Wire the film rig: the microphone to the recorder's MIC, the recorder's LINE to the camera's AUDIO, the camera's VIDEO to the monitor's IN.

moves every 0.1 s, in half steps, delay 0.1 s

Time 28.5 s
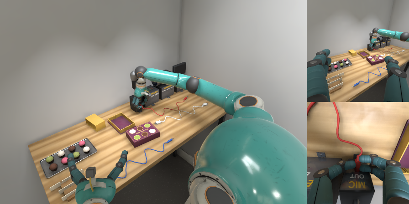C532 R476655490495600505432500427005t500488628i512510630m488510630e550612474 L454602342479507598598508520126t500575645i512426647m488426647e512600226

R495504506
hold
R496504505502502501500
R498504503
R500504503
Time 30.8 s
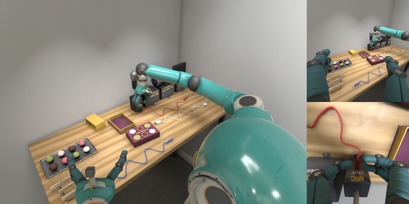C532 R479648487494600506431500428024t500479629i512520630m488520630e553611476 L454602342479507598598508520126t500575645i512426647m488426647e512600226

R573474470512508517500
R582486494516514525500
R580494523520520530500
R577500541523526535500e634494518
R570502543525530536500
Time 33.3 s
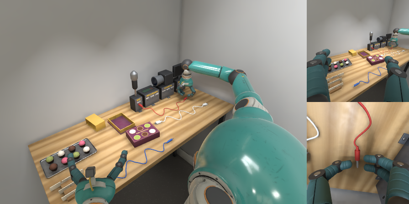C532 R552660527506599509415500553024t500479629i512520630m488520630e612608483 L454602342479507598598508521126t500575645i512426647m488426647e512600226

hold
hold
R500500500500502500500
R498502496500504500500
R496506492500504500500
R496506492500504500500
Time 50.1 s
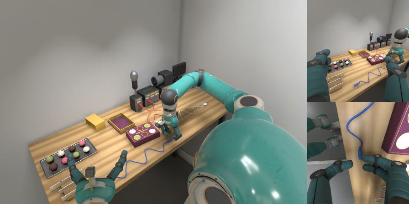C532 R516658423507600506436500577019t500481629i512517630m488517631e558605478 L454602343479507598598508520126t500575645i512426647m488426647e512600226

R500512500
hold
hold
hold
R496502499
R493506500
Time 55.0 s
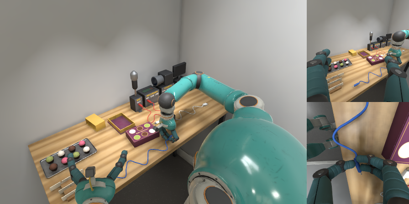C532 R513659422507600506435500576004t500486630i512504631m488511631e556606477 L454602342479507598598508520126t500575645i512426647m488426647e512600226

hold
hold
R500490500
R500476500t500504498m500496498
R499450502
R502426504499498502500
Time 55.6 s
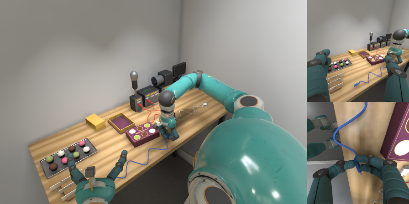C532 R513656422507600506435500576004t500486630i512504631m488511631e556604477 L454602342479507598598508520126t500575645i512426647m488426647e512600226

R517414518496496505500
R535414537497494508500
R552434557498490506500
R567456571498486503500t500505498i500496498m500495498
R574472578496484502500t500504498
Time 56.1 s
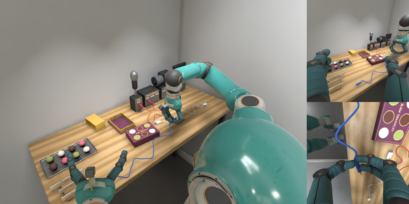C532 R520636430502600504431498572004t500486629i512504631m488511631e568594481 L454602342479507598598508520126t500575645i512426647m488426647e512600226

R574480581497482500500
R574482581499478502500t500505498m500495497
R574482578499476502500t500506497i500495497m500494497
R578484576502472501500
R579486575504468501500
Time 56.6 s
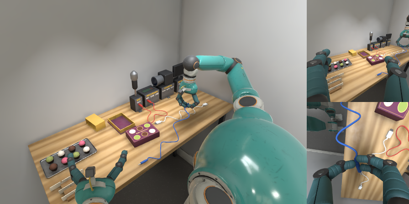C532 R540630451500600501419499558004t500487629i512505631m488511632e605590483 L454602342479507598598508520126t500575645i512426647m488426647e512600226

R580486570509466502500
R582488567512464501500
R583488565514462501500e599454415
R583490563516460499500e587466415
R584490561520460497500e575476414
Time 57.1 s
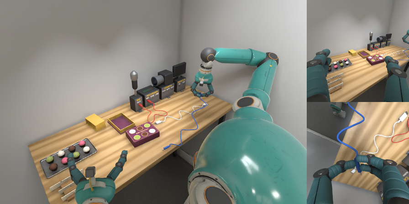C532 R562626470497600508405495530003t500487629i512505631m488511632e638578465 L454602342479507598598508520126t500575645i512426647m488426647e512600226

R580492563522462497500e563484420
R565496569522462497500
R542502574521464496500
R487516563519466494500t500506497i500494496m500493496
R434526548516468495500t500507497i500493496
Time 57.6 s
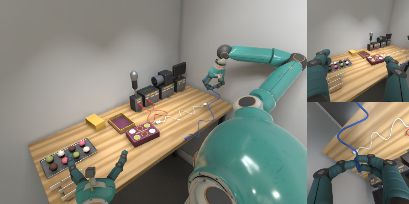C532 R581625489494597524400495493003t500487629i512505632m488511632e653575447 L454602342479507598598508520126t500575645i512426647m488426647e512600226

R405530539511472498500t500508496m500492496
R398532536506476499500t500506497i500494496m500494496
R397532533501478498500t500506497m500493496
R397530533496480499500
R399530534492484497500
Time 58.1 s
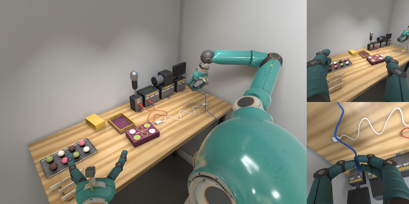C532 R557633500489595529405499468003t500487629i512505632m488511632e636580467 L454602342479507598598508521126t500575645i512426647m488426647e512600226

R401534535491488496500
R407542540483492492500e389548554
R416548545478494489500
R429558547483494490500
R445564546488496493500t500507496i500493496
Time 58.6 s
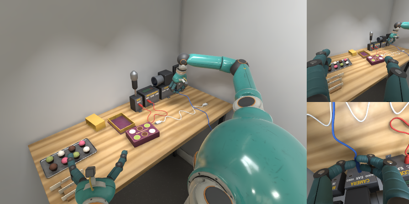C532 R531643511493599514409499458003t500487629i512505631m488511632e607594483 L454602342479507598598508521126t500575645i512426647m488426647e512600226

R466548535t500508496m500492496
R483528520i500492495
R494512508t500507496i500493496
Rt500506497i500494496m500493496
hold
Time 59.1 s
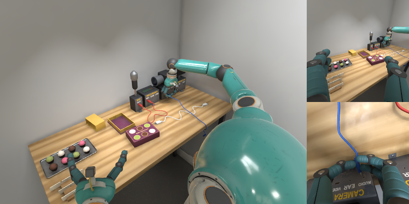C532 R523654518496600508410499457003t500487629i512505632m488511632e594601485 L454602342479507598598508521126t500575645i512426647m488426647e512600226

hold
hold
hold
hold
hold
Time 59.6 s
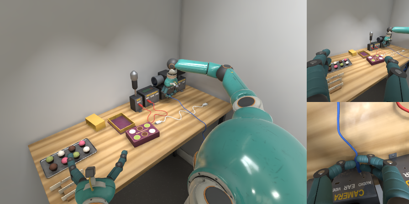C532 R523654518495600508410499457003t500487630i512505632m488511632e594601485 L454602342479507598598508520126t500575645i512426647m488426647e512600226

hold
hold
hold
hold
hold
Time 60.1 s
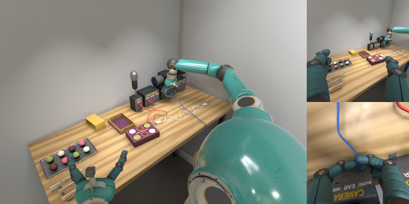C532 R523654518495600508410499457003t500487630i512505632m488511632e594601485 L454602342479507598598508520126t500575645i512426647m488426647e512600226

hold
hold
hold
hold
hold
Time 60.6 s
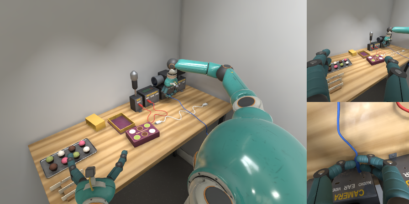C532 R523654518495600508410499457003t500487630i512505632m488511632e594601485 L454602342479507598598508520126t500575645i512426647m488426647e512600226

hold
hold
hold
hold
hold
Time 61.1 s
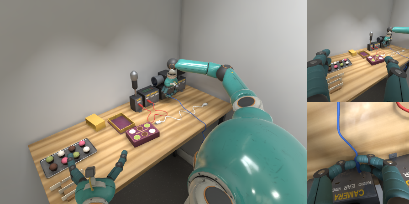C532 R523654518495600508410499457003t500487630i512505632m488511632e594601485 L454602342479507598598508520126t500575645i512426647m488426647e512600226

hold
hold
hold
hold
hold
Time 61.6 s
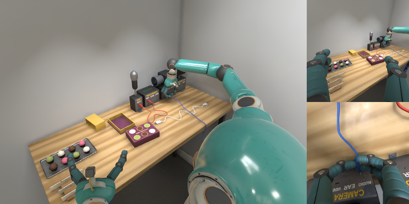C532 R523654518495600508410499457003t500487630i512505632m488511632e594601485 L454602342479507598598508520126t500575645i512426647m488426647e512600226

hold
hold
hold
hold
hold
